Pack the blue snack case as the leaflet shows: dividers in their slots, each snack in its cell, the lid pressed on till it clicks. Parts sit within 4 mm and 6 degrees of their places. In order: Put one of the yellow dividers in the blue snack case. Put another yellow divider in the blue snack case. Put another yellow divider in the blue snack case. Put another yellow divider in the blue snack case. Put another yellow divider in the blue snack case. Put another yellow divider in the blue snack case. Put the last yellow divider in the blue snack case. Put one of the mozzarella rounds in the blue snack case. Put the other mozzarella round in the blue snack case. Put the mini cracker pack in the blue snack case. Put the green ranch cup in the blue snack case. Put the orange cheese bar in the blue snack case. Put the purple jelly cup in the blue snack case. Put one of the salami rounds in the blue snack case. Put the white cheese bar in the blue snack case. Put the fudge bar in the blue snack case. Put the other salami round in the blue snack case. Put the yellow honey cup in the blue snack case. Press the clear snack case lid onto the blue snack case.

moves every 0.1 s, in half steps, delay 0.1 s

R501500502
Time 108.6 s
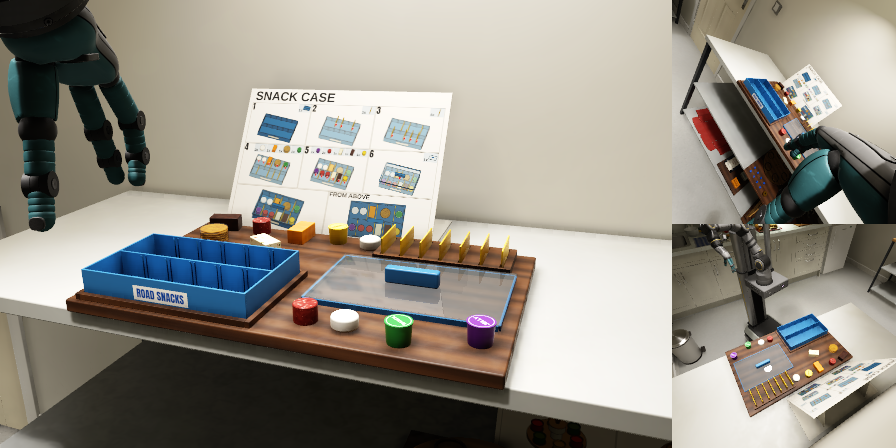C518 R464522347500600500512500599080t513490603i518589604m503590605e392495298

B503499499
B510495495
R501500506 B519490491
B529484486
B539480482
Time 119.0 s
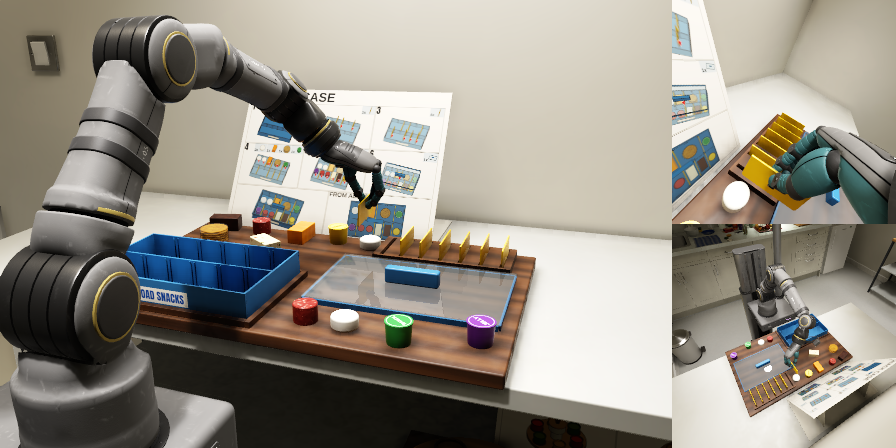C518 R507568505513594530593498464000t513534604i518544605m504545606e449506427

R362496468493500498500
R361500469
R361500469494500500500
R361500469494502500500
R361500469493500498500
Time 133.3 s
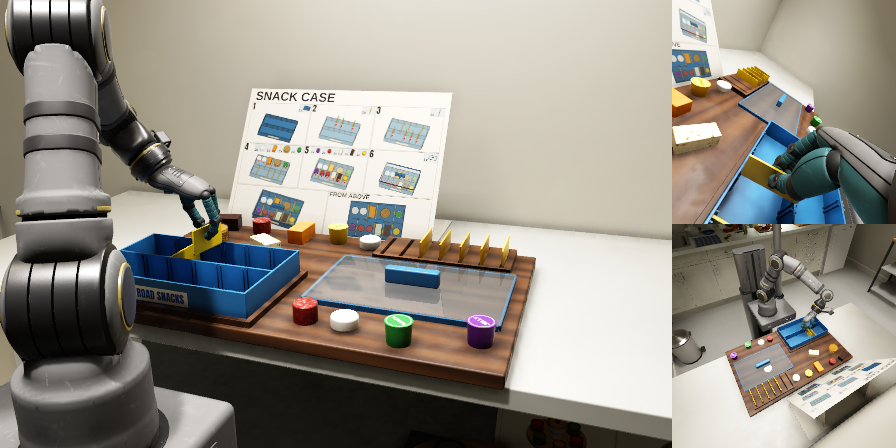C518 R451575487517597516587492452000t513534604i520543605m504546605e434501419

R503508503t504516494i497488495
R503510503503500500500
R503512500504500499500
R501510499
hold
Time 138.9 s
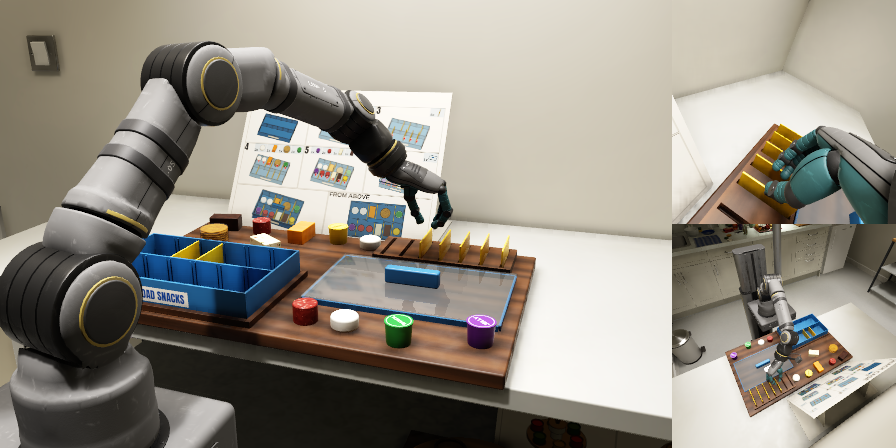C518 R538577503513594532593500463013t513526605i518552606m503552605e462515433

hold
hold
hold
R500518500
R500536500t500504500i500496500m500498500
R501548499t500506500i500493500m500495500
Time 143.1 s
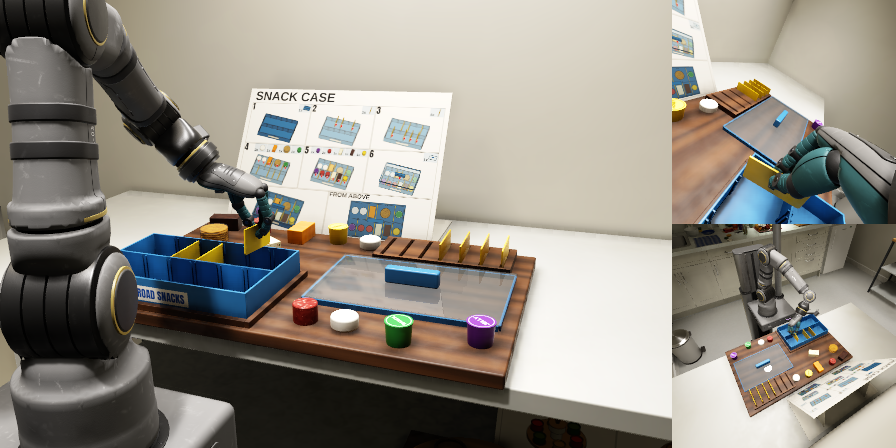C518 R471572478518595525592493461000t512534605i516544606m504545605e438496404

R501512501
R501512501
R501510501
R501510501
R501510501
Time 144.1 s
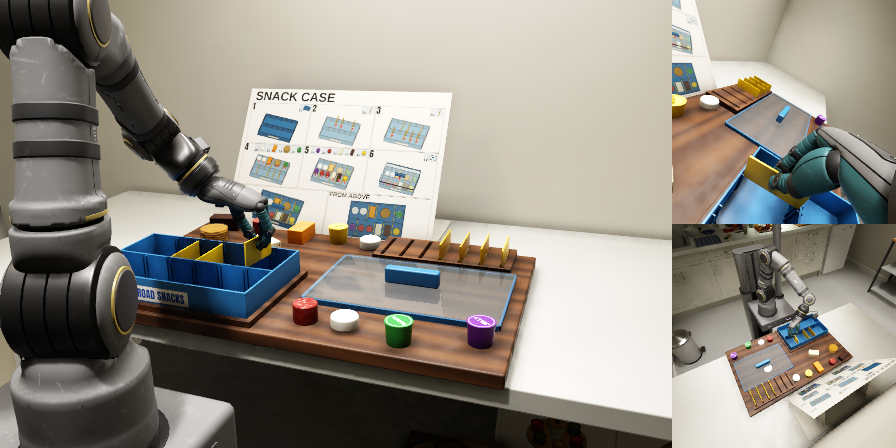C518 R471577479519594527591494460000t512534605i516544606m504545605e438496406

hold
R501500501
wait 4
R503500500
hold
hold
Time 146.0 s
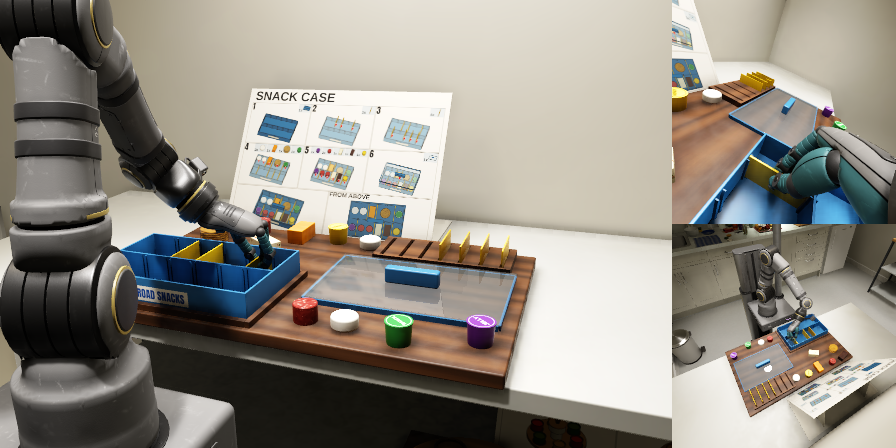C518 R471585478519592535592495461000t512534605i516544606m504545605e438497408

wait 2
Rt501508497i500493497m500498499
Rt499500500i500499500m500499500
Rt500499500i500501500m500501500
Rt500499500i500502500m500502500
Rt500498500i500502500m500503500
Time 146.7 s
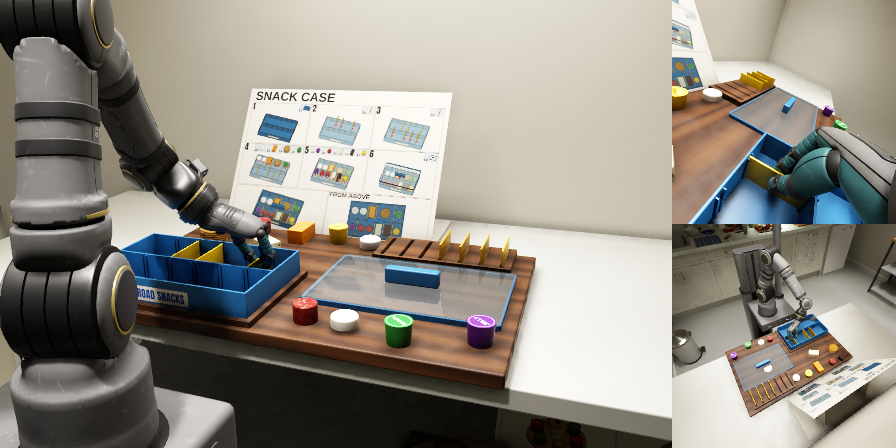C518 R471585478519592535592495461001t512532605i516545606m504546605e438497408

Rt500498500i499506501m500503500
Rt501493499i500510499m500506500
Rt501495499i501510498m500504500
Ri502507498
R503484500t500499500i502502499
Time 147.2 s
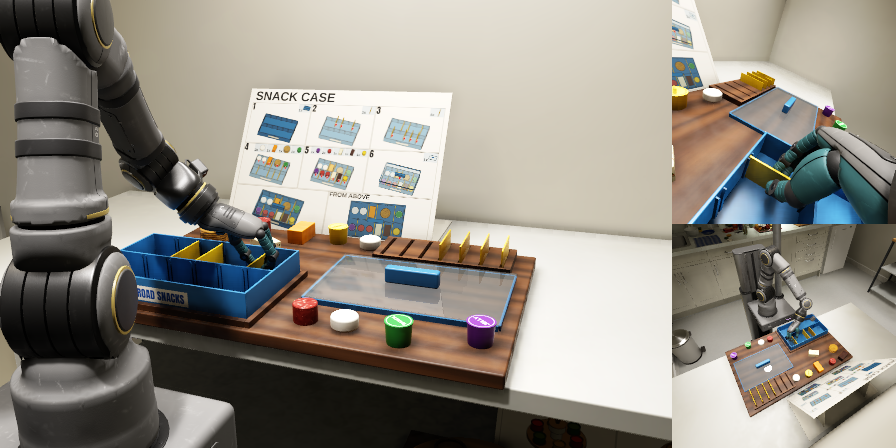C518 R471585478519592535592495461012t513527604i516552605m504552605e438497408

R507454502i501499501m499500500
R527434508
R560432517
R594448527500498503500
R621470534498498504500
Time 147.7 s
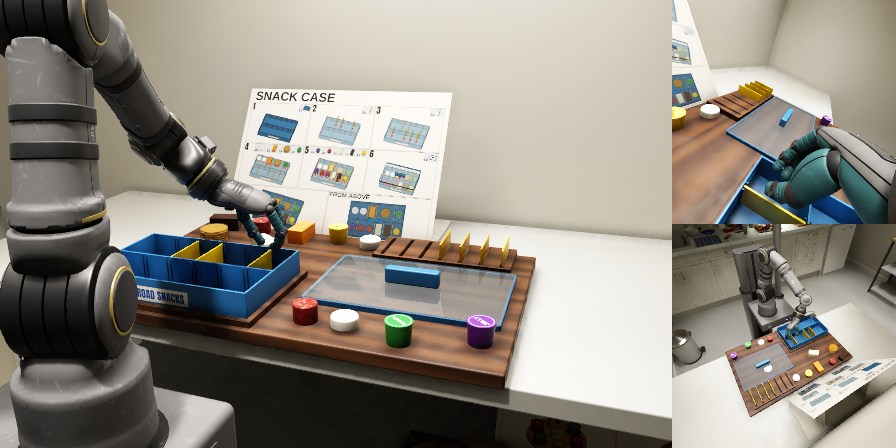C518 R479574481519592535592496461013t512526604i518552606m503552605e439496404

R635486538
R639494539497498503500
R642498539
R642500539499498501500
R642500539500498503500
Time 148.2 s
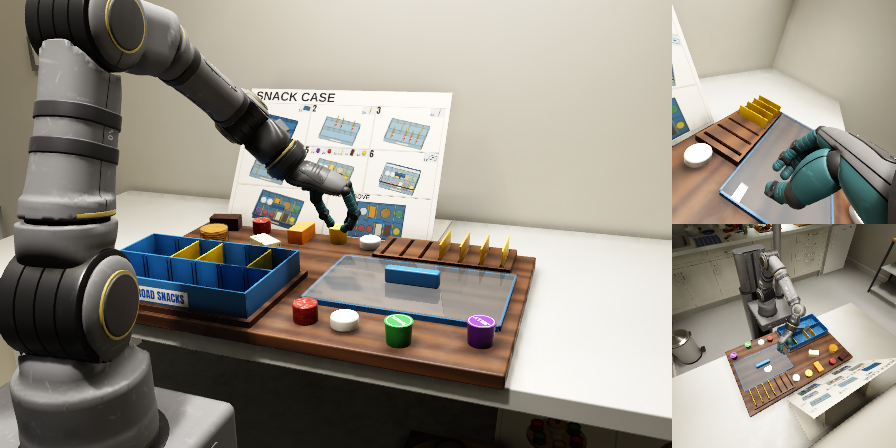C518 R504573488516593533593498462013t512526604i518552606m503552605e444498412

R640500541500498503500e563540561
R640500541500498503500
R636504539
R625512536500498503500
R605524530
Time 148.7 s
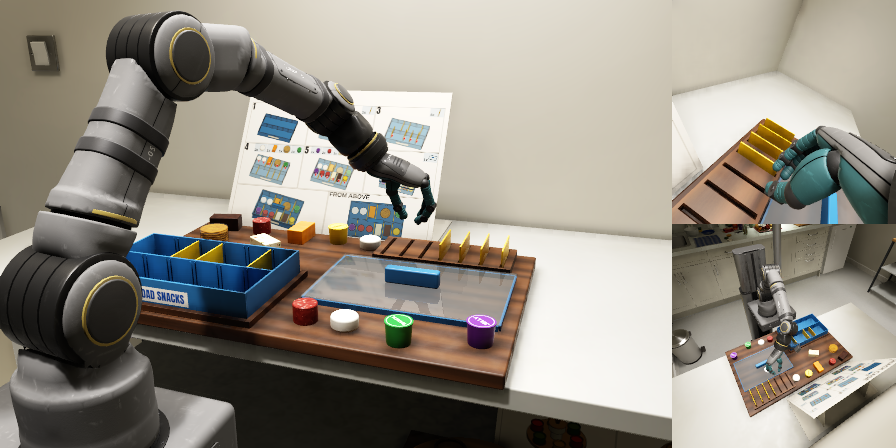C518 R535573497513594532593500463013t512526604i518552606m503552605e460510428

R577530521
R544522511
R517512506
hold
hold
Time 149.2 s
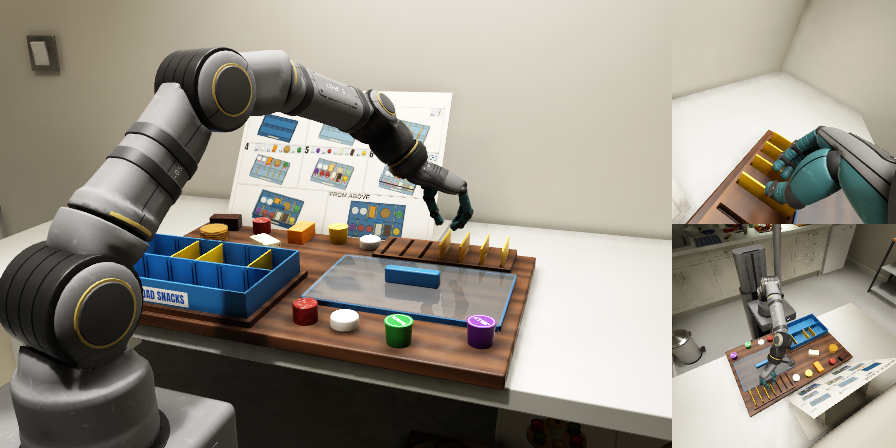C518 R545577500512594532593500464013t512526604i518552606m503552605e466516432

hold
hold
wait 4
R499518499
R499536499t500503500i500496500m500497500
R500550500t500505500i500494500m500495500
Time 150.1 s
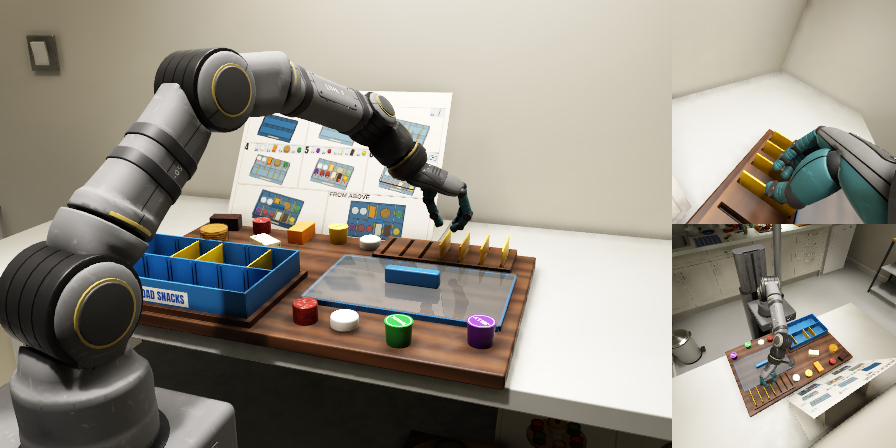C518 R545579499512594532593500464012t512527604i518552606m503551605e466517432

R500548500t500505500i500494500
R500534500t500505500i500493500m500495500
Rt500505500i500494499m500495500
Rt500505500m500495500
Rt500503499i500496499m500500499
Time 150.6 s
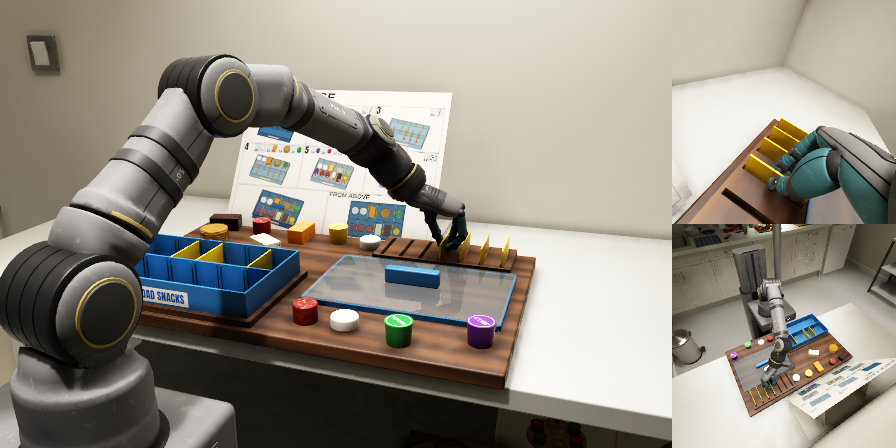C518 R545586500513594532593500464000t513532605i518544606m503545605e466518434

Rt501510496i499493497m501499498
Rt502515493i499489495m501497497
Rt502516493i499488495m501495498
hold
hold
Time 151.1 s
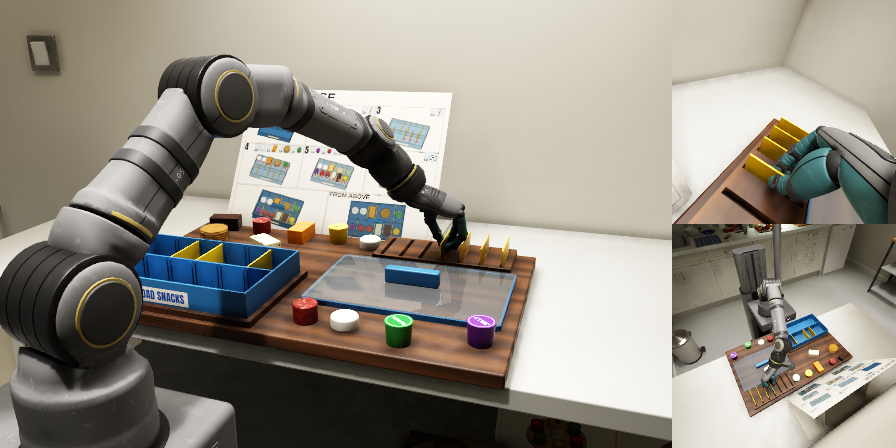C518 R545586500512594532593500463000t513534604i519543606m504544605e466518434

R500468500
R497438500
R480412497497500500500
R458408490
R424426484496500498500
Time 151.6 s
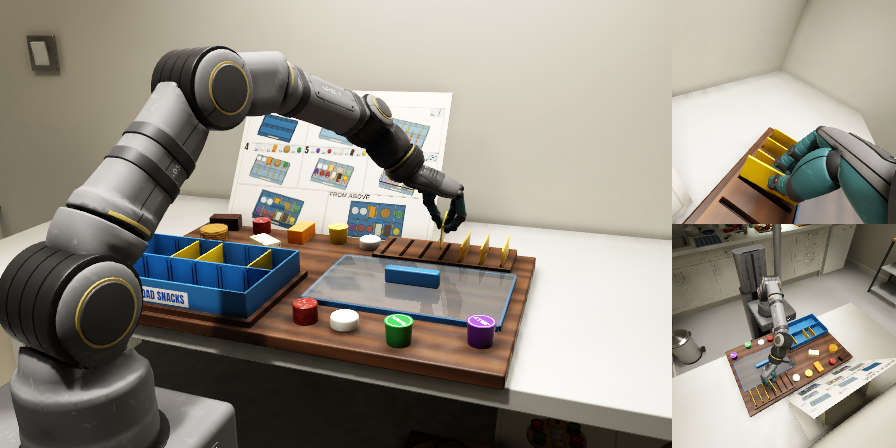C518 R543576499513594532593500463000t513533604i520543606m504545605e465516432

R397448479496500498500
R379472477494500500500
R371488474
R366496472496500501500
R366500472496500501500
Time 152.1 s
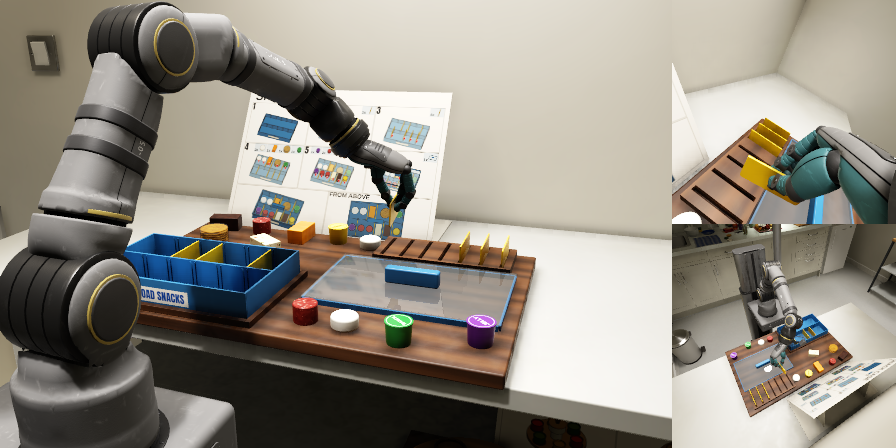C518 R521567495513595529593498464000t513534604i520543606m504545605e453505424

R366500472494500500500
R365502474494500500500
R365502474494500500500
R365500474494500500500
R365500474
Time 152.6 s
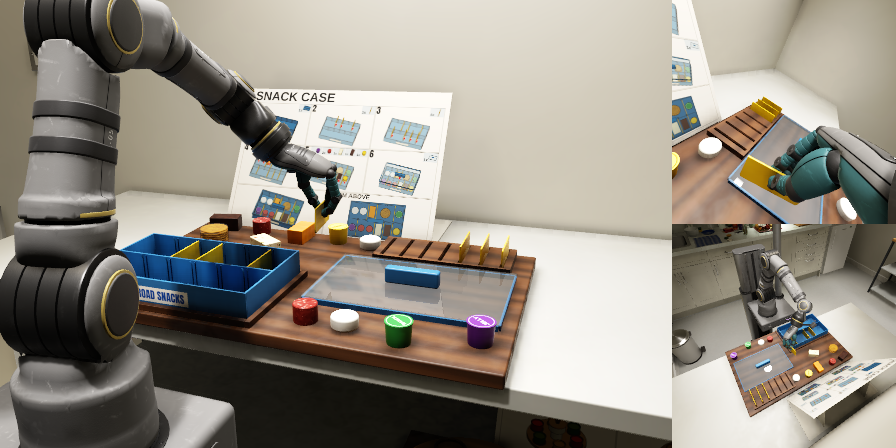C518 R489567489514595527593496464000t513534604i520542606m504545605e442498411

R366500472494500500500
R366502472
R365502474494500500500t503516494m500495497
R365500474494500500500
R365500474
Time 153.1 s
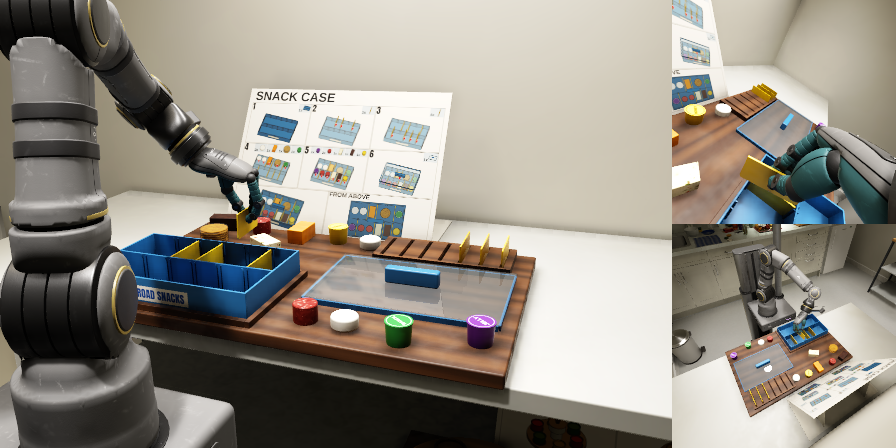C518 R461567483515596524593495464000t513533604i520542606m504545605e437496406

R365500474494500503500
R365502474494500503500
R369504475494500500500
R376506477494500500500
R396516480
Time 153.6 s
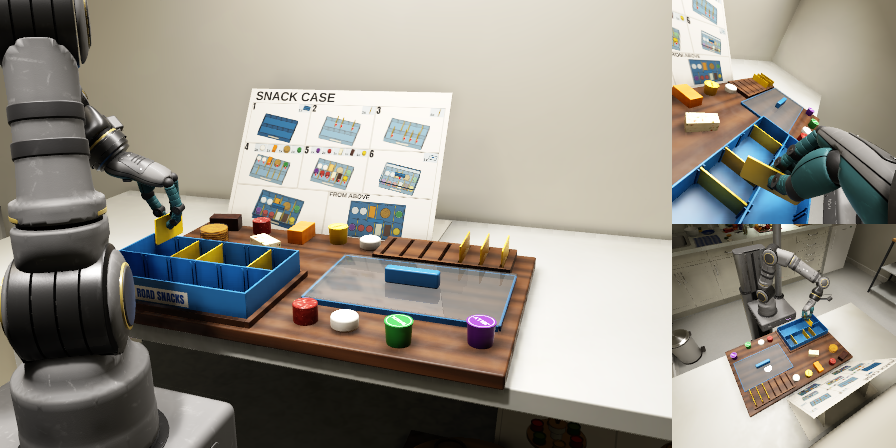C518 R436568478515597521593493465000t513534604i520543606m504545605e434497407

R421524484
R454522489
R479514495
hold
hold
